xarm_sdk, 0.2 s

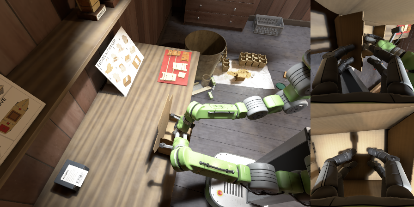R 562 -26 24, 29 4 -96, -8 -99 -7, 26, tips 18 -21 146, 18 21 147, -18 21 146, -18 -21 146. L 542 99 158, 12 -57 -81, -3 -82 57, 32, tips 19 22 146, 18 -26 147, -18 -30 147, -18 22 146. Base. Camera 539 446 996, 17 -54 -83, -96 -26 -3
right.set_servo_cartesian([561.7, -26.0, 24.4, -176.0, -16.4, -5.9])
right.set_gripper_position(174)
right.move_thumb(18.5, -20.8, 146.4)
right.move_index(18.4, 21.0, 146.7)
right.move_middle(-18.4, 21.2, 146.3)
right.move_ring(-18.4, -21.5, 146.5)
left.set_servo_cartesian([542.0, 98.9, 157.6, 145.0, -6.5, 2.4])
left.set_gripper_position(214)
left.move_thumb(18.8, 22.1, 146.5)
left.move_index(18.4, -25.6, 146.6)
left.move_middle(-18.4, -29.7, 146.6)
left.move_ring(-18.4, 21.6, 146.5)
base.move(0.0, 0.0, 0.0)

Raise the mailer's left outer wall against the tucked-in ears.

right.set_servo_cartesian([557.1, -29.2, 9.1, -176.0, -15.8, -5.9])
right.move_thumb(18.5, -21.0, 146.4)
right.move_index(18.4, 20.7, 146.0)
right.move_middle(-18.4, 47.8, 150.5)
right.move_ring(-18.4, -21.1, 146.4)
left.set_servo_cartesian([542.2, 67.4, 138.6, 144.7, -6.5, 2.5])
left.set_gripper_position(113)
left.move_thumb(18.8, 18.5, 145.5)
left.move_index(18.4, -14.9, 144.6)
left.move_middle(-18.4, -19.7, 144.6)
left.move_ring(-18.4, 14.3, 144.3)
base.move(0.1, 0.0, 0.0)
